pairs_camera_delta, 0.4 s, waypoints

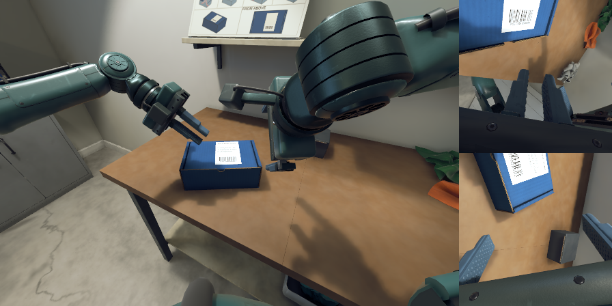R 81 -32 333, -4 15 99, -3 -99 15, 110. L -70 -42 401, 76 59 27, 64 -63 -43, 18. Base. Head -9 36. Camera 391, 0 -81 -59

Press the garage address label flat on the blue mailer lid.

R: position x=+0 y=+0 z=+0 rotation rx=+0.1 ry=+0.1 rz=+0.1 | L: position x=-32 y=+2 z=-43 rotation rx=-0.3 ry=-0.1 rz=+0.0 grip=+58 | base forward=+0 left=+0 turn_left=+0.0
